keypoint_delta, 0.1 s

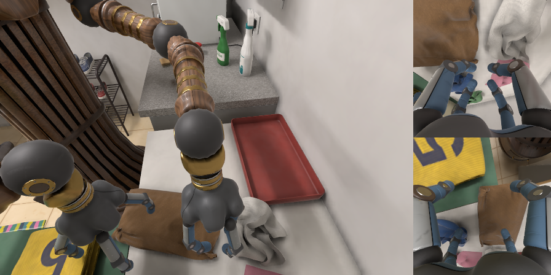R -257 506 157, 0 100 0, 83 0 56, 164, tips 0 -92 179, 92 0 179, 0 91 179, -92 0 179. L 1 494 134, 9 95 -29, 81 10 58, 43, tips 0 31 179, 32 0 179, 0 -31 179, -32 0 179. Base. Camera 1419, -4 74 68, 100 5 0

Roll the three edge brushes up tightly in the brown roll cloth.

R509501504496499494503502499t500500500i500500500m500500500r500500500 L505494519500502512495502502t500500500i500500501m500500500r500500500 B500500500
